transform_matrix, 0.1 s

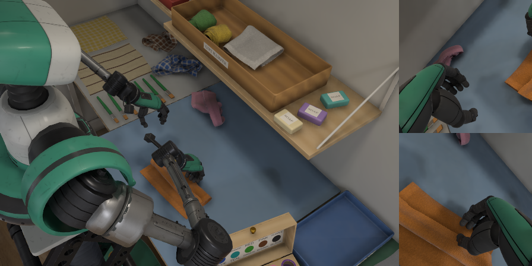R 359 -19 35, -13 -2 -99, 98 13 -13, 16, tips 15 33 124, 21 63 125, 4 65 125, -13 65 122, -27 68 110. L 372 201 104, -1 -1 -100, -97 25 1, 44, tips 15 -18 124, 21 -77 125, 4 -78 125, -12 -77 121, -28 -78 109. Base. Camera -26 -653 1092, 38 55 -75, 83 -56 1
right matrix: -0.135 0.982 -0.129 0.359 0.991 0.133 -0.021 -0.019 -0.003 -0.131 -0.991 0.035; gripper: 0.016; thumb: 0.015 0.033 0.124; index: 0.021 0.063 0.125; middle: 0.004 0.065 0.125; ring: -0.013 0.065 0.122; little: -0.027 0.068 0.110
left matrix: -0.254 -0.967 -0.010 0.372 -0.967 0.254 -0.010 0.201 0.012 0.007 -1.000 0.104; gripper: 0.044; thumb: 0.015 -0.018 0.124; index: 0.021 -0.077 0.125; middle: 0.004 -0.078 0.125; ring: -0.012 -0.077 0.121; little: -0.028 -0.078 0.109
base: 0.000 0.000 0.000

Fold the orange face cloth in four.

right matrix: -0.134 0.982 -0.129 0.360 0.991 0.133 -0.021 -0.019 -0.003 -0.131 -0.991 0.027; gripper: 0.020; thumb: 0.015 0.029 0.124; index: 0.021 0.064 0.126; middle: 0.004 0.064 0.125; little: -0.027 0.067 0.110
left matrix: -0.242 -0.970 -0.010 0.375 -0.970 0.242 -0.010 0.207 0.012 0.007 -1.000 0.105; gripper: 0.042; thumb: 0.015 -0.021 0.124; index: 0.021 -0.076 0.125; middle: 0.004 -0.077 0.126; ring: -0.012 -0.075 0.121
